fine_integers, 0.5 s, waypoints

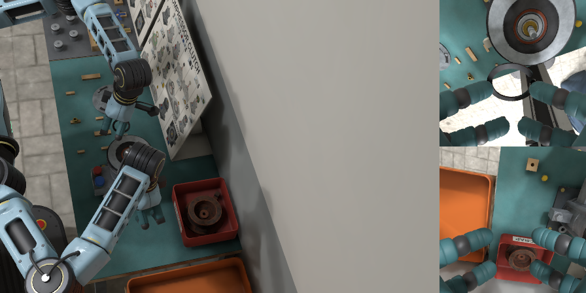R 369 -315 237, 0 0 -100, -9 100 0, 32, tips 19 -24 109, 19 24 109, -19 24 110, -19 -24 109. L 368 -67 249, -19 11 -98, -49 -87 0, 31, tips 18 22 109, 19 -25 110, -19 -11 105, -19 13 105. Base. Camera 135 -960 1553, 30 48 -82, 93 -35 13
36947,-31527,23715,1354,-31358,2,3230,1861,-2445,10912,1857,2405,10905,-1857,2416,10954,-1857,-2366,10860,36825,-6677,24920,-29654,7795,3225,3073,1846,2208,10935,1857,-2485,10962,-1857,-1053,10451,-1857,1256,10462,0,0,0

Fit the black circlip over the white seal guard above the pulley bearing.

36955,-31508,23698,1357,-31357,-22,3255,1861,-2462,10919,1857,2417,10900,-1857,2411,10967,-1857,-2433,10829,38423,-10138,18700,-29229,9159,3055,1593,1837,1524,10526,1857,-1385,10365,-1857,-1093,10477,-1857,1246,10469,-8,9,1
